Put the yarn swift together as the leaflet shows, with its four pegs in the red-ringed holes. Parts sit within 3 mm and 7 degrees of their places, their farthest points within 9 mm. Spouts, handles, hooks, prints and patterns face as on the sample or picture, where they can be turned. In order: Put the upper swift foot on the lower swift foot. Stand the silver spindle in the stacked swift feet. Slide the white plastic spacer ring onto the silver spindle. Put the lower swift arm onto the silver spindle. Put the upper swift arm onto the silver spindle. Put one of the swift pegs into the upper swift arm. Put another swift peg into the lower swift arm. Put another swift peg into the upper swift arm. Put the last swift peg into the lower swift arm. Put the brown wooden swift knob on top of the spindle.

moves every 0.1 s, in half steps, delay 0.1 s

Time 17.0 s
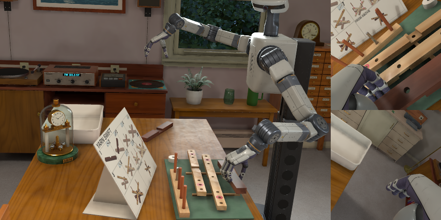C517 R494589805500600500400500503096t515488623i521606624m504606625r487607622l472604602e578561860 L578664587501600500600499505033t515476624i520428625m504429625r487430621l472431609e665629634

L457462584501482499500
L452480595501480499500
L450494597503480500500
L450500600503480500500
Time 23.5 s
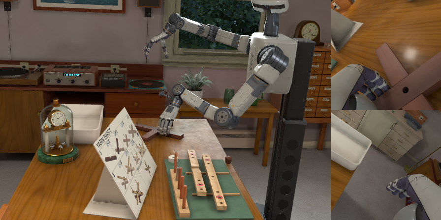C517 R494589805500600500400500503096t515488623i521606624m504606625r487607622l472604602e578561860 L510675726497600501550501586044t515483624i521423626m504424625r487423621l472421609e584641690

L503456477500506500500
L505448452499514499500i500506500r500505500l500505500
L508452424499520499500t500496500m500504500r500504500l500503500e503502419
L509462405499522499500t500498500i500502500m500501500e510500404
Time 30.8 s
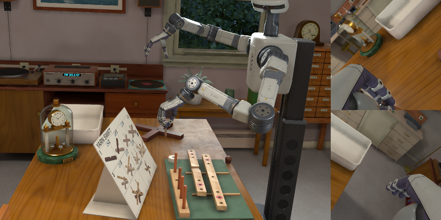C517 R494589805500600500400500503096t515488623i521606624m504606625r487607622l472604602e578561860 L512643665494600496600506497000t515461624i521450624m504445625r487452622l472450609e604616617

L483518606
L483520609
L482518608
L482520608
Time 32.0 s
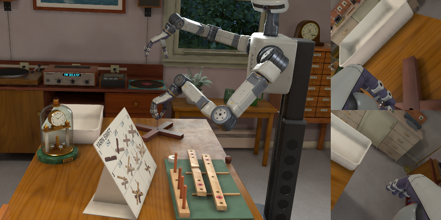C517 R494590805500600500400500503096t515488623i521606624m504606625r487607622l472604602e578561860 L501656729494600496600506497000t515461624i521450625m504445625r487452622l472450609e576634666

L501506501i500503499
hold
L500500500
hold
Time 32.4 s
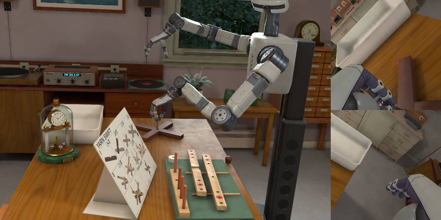C517 R494589805500600500400500503096t515488623i521606624m504606625r487607622l472604602e578561860 L501659730494600496600506497000t515461624i521450625m503445625r487452622l472450609e577634667

hold
L503502503
L504506507
L504508507
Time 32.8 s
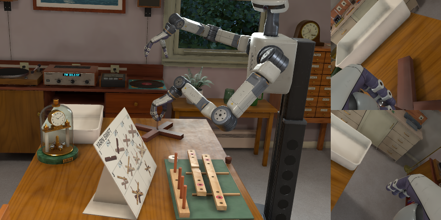C517 R494589805500600500400500503096t515488623i521606624m504606625r487607622l472604602e578561860 L502659731494600497600506497000t515461624i521450625m503445625r487452622l472450609e577634667

L501508504
L500508500
L500508500
L501508499t498495498
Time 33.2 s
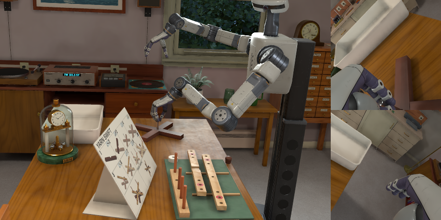C517 R494589805500600500400500503096t515488623i521606624m504606625r487607622l472604602e578561860 L502660732494600497600506497000t515461624i521450625m503446625r487452622l472450609e578635668

Lt498494498
Lt498493497i499503499
Lt498492497
L500508497
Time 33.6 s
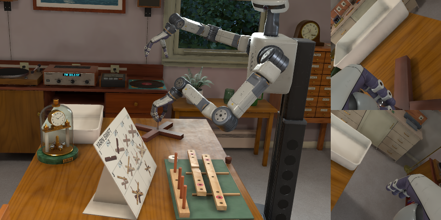C517 R494589805500600500400500503096t515488623i521606624m504606625r487607622l472604602e578561860 L502660732494600497600506497000t515461624i521451625m503446625r487452622l472450609e578635668

L497512497
L497516497i500503498
L499520496
L500522497
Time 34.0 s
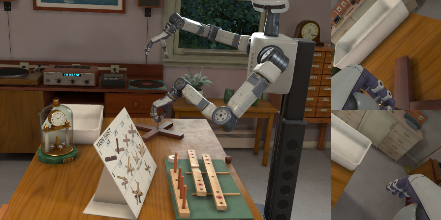C517 R494589805500600500400500503096t515488623i521606624m504606625r487607622l472604602e578561860 L502661732493600497600507497000t515461624i521451624m503446625r487452622l472450609e578635668

L500524497
L500528497
L499500499
hold
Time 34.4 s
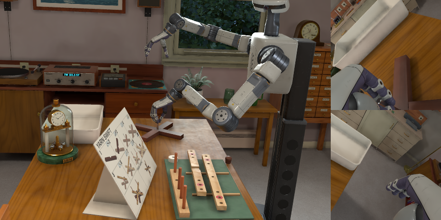C517 R494589805500600500400500503096t515488623i521606624m504606625r487607622l472604602e578561860 L502662732493600497600507497000t515460624i521451624m503446624r487452622l472450609e578636668

L497500500500500500500
Lm501507497
hold
hold
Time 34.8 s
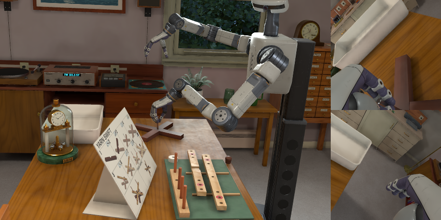C517 R494589805500600500400500503096t515488623i521606624m504606625r487607622l472604602e578561860 L501662732494600496600506497000t515461624i521450624m503446625r487452622l472450609e578635668

L500500500t498496499i499502500m501506497
L504500501
L507500501t499496499i500501500m501504498
Lt500498499m500502499
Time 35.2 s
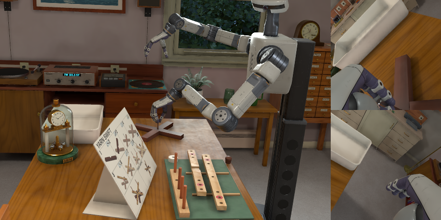C517 R494589805500600500400500503096t515488623i521606624m504606625r487607622l472604602e578561860 L502662732494600496600506497000t514461624i521450625m504446625r487452622l472450609e578636668

Lt500501499i500499499m500499500r500499500l500499500
L500500500t500503500i500497500m500497500r500496500l500496500
Lt500505500i500494500m500495500r500494500l499495500
Lt500505501i500489501m500493500r500491499l500486500
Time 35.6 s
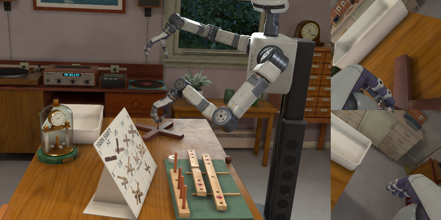C517 R494589805500600500400500503096t515488623i521606624m504606625r487607622l472604602e578561860 L502662732494600496600506497002t515463624i521449624m503443625r487450621l472448609e578636668

Li500488501m501493500r500492500l500489500
Lt500503500i500489500r500491500l501493500
Li499491500l501497500
hold
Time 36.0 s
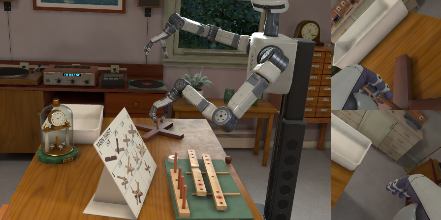C517 R494589805500600500400500503096t515488623i521606624m504606625r487607622l472604602e578561860 L502662732494600496600506497017t514468624i521436625m504435625r487440621l472436609e578636668

Li500500501l500499500
Li500504501m500501500
Li500505500m500502499
Li500504500
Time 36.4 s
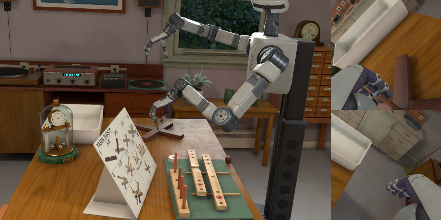C517 R494589805500600500400500503096t515488623i521606624m504606625r487607622l472604602e578561860 L502662732494600496600506497018t515468624i521435626m504435625r487437621l472435609e578636668

Lm500502499
Lt500496500i500501500m500499500r500504500l500505500
Li500500499
Lr500504500l500505500
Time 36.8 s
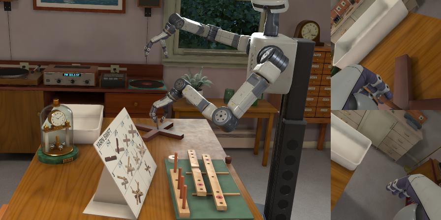C517 R494589805500600500400500503096t515488623i521606624m504606625r487607622l472604602e578561860 L502662732494600496600506497015t515467624i521437626m504436625r487439621l472438609e578636668

L499500499t500497500r500504500l500506500
Lt500497500i500499500r500504500l500505500
Lt500497500r500504500l500506500
Lt500497500r500505500
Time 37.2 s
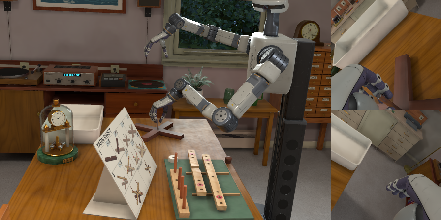C517 R494589805500600500400500503096t515488623i521606624m504606625r487607622l472604602e578561860 L502662732494600496600506497012t515463624i521436625m504435625r487444621l472444609e578636668

Lt500497500i500499500r500504500
Lt500497500r500503500
Lt501500500r500492500l500494500
Lt501496499i500503500m500501500r500492500l500491500
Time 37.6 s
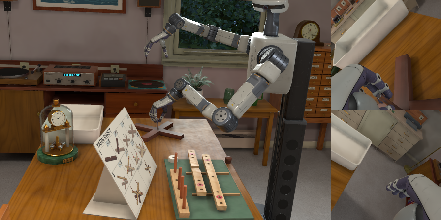C517 R494589805500600500400500503096t515488623i521606624m504606625r487607622l472604602e578561860 L502662732494600496600506497009t515460624i521435625m504435625r487448621l472447609e578636668

Lt500497500m500504500r500502500l500501500
Li500504500r500505500
Li500499500m500504500
Lm500505500r500503500
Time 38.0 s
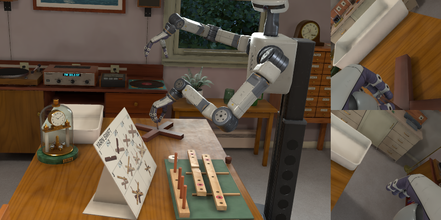C517 R494589805500600500400500503096t515488623i521606624m504606625r487607622l472604602e578561860 L502662732494600496600506497004t515457624i521437625m504438625r487447621l472447609e578636668

Li500501500m499500500r500496500l500496500
Lt500496498i500504499m500500499l501494500
Lt500495498m500500499
Lt500497499
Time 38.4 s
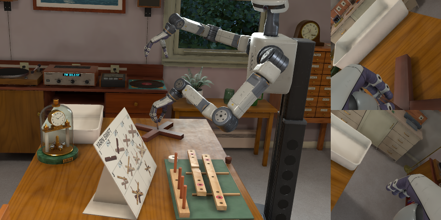C517 R494589805500600500400500503096t515488623i521606624m504606625r487607622l472604602e578561860 L502662732494600496600506497003t515456624i521438625m504439625r487444621l472443609e578636668

Lt500497499l500499500
Lt500495498m500502499
Li500503499
hold
Li500504499
Lt501495498
Lt501494498
L503500497
L506502497
L507504498i499504499
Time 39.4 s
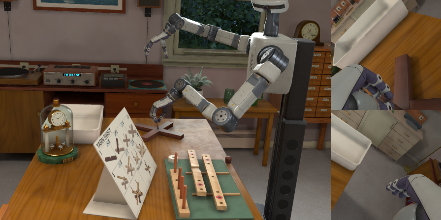C517 R494589805500600500400500503096t515488623i521606624m504606625r487607622l472604602e578561860 L502662731494600496600506497001t516455623i522438625m504439625r487443621l473441609e578636667

L507504498m500503499
L506504497
Lt501494498i499505499
hold
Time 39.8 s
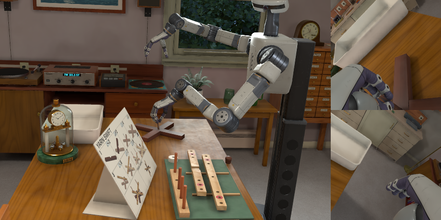C517 R494589805500600500400500503096t515488623i521606624m504606625r487607622l472604602e578561860 L503662731493600497600507497000t516454623i521439625m503439625r487443621l473441609e579636667

hold
L507504498502500507500
L511504497503500514500
L514504497503500520500t500494498
L511506497503500520500
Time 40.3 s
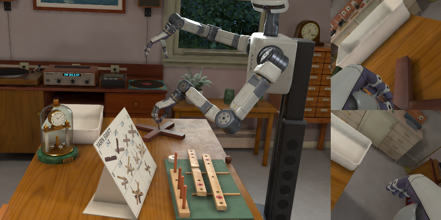C517 R494590805500600500400500503096t515488623i521606624m504606625r487607622l472604602e578561860 L504662731487599498599513497000t516454623i521438625m503439625r487443621l473441609e582637665

L507508498i500506498m501504499
L504512499501500504500t501495498
L501516499
L501518499
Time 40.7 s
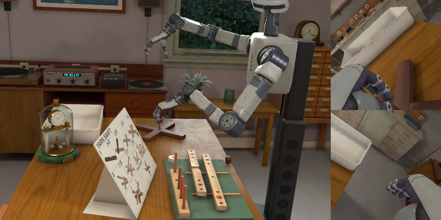C517 R494589805500600500400500503096t515488623i521606624m504606625r487607622l472604602e578561860 L505663731478598499598522498000t515453623i521439625m504438625r487443621l473441609e585639663

L501522499
L500526500
L500526500
L501526499t500498499m500505498
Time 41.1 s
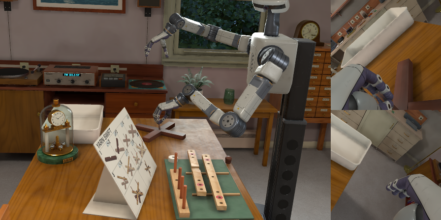C517 R494589805500600500400500503096t515488623i521606624m504606625r487607622l472604602e578561860 L505664731478597500597522498000t516452622i521439625m504438625r487443621l473441609e586640663

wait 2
L500518497
hold
Lt499499500m501506498
L503518497
L504518496
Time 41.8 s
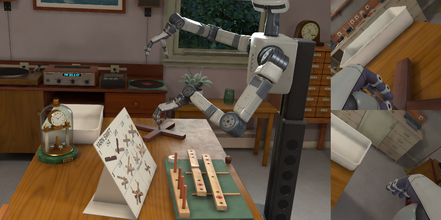C517 R494589805500600500400500503096t515488623i521606624m504606625r487607622l472604602e578561860 L505665731478597500597522497000t516451622i521440624m503438625r487443621l473441609e586640663

L507518496
L508518494t498500500
L508518494
L507518496
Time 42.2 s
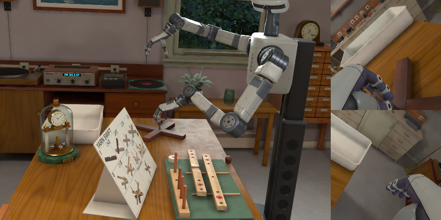C517 R494589805500600500400500503096t515488623i521606624m504606625r487607622l472604602e578561860 L506665731478597500597522497000t516451622i521440624m503438625r487443621l473441609e587640662

L506518497
hold
hold
hold
